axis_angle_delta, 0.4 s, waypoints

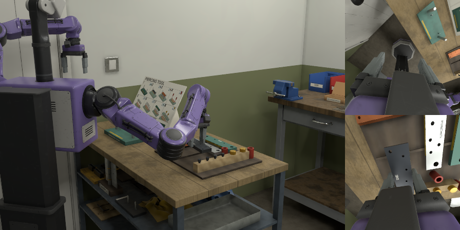R 315 -532 88, 5 5 -100, 71 -71 0, 50. L 461 88 361, 0 0 -100, 0 -100 0, 94. Base. Camera -1211 -800 621, 94 23 -26, 23 -97 -1

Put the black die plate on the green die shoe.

right position: 3.8 6.3 7.8; rotation: -0.07 -0.03 1.00 26.8; gripper: 4.0
left position: 0.0 0.2 0.0; rotation: -0.84 -0.50 0.22 0.1
base: 0.0 0.0 0.0
